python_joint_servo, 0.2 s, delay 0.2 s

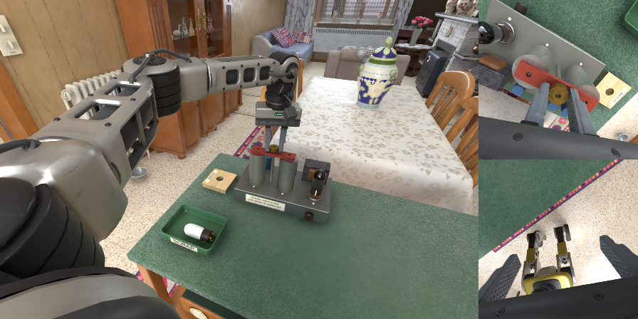R joints 154 32 -120 90 -39 101 -131, 370 -162 1257, 0 0 -100, 0 -100 0, 110. L joints 96 47 -99 62 -84 88 55, 549 378 969, 0 0 -100, -65 76 0, 26. Torso joints 411. Base. Head 45 35. Camera 102 63 1302, 57 58 -57, 71 -70 0
right.servo_j([2.679, 0.553, -2.087, 1.568, -0.684, 1.762, -2.290])
right.gripper.move(0.110)
left.servo_j([1.680, 0.828, -1.731, 1.077, -1.467, 1.536, 0.953])
left.gripper.move(0.026)
torso.move(0.411)
base.move(0.000, 0.000, 0.000)
head.move(0.793, 0.611)

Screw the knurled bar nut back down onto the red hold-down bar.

right.servo_j([2.680, 0.552, -2.087, 1.566, -0.683, 1.764, -2.291])
left.servo_j([1.687, 0.826, -1.743, 1.076, -1.460, 1.533, -0.006])
left.gripper.move(0.016)
